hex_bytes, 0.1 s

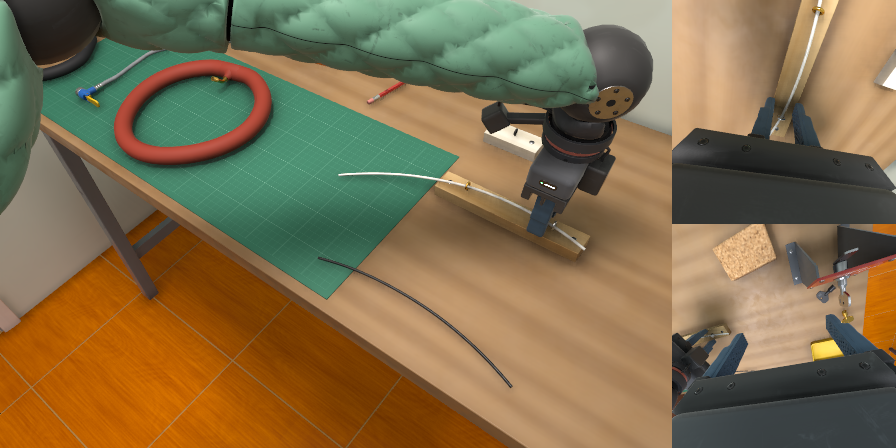R 410 399 337, 0 100 0, 74 0 -67, 110. L 205 543 460, -6 100 3, 58 1 82, 26. Camera 1378, -7 76 65, 100 9 0

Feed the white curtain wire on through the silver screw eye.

8008018008008008000008048027C87E27EC7FFB91
